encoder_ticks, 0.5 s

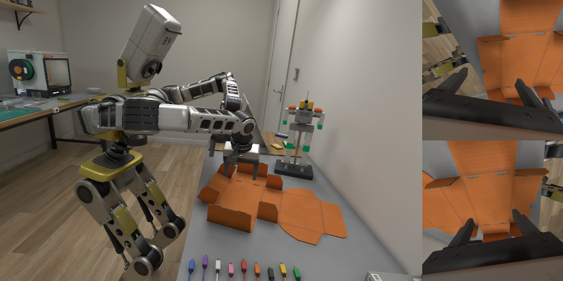R joints 106 28 -108 83 -63 67 -48, 504 -64 116, 0 32 -95, -99 -11 -4, 83. L joints 112 25 -109 101 -66 69 -38, 413 33 123, -4 -18 -98, 96 -29 2, 105. Torso joints 310. Base. Camera 637 -805 488, -30 90 -33, 94 34 6
3251,2364,819,2996,1335,2812,1502,83,3323,2335,812,3200,1297,2832,1619,105,310,0,0,2048

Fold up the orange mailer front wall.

3187,2339,767,2983,1279,2671,1705,86,3279,2303,747,3225,1216,2713,1860,110,310,0,0,2048
